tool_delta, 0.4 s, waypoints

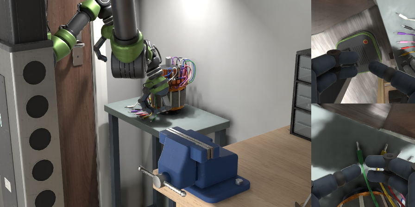R -14 648 1812, -13 99 8, -88 -15 46, 6, tips 0 -11 127, 12 11 129, -12 12 129. L -179 463 1877, -19 98 -4, 97 19 13, 13, tips 0 16 130, 12 -14 131, -12 -14 131. Base. Camera 672, 0 32 95, 100 1 0

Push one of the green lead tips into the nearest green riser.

R497496520499501492503t500498502i500501501m500501501 L500500500500500500501t500500500i500500500m500500500 B500500500
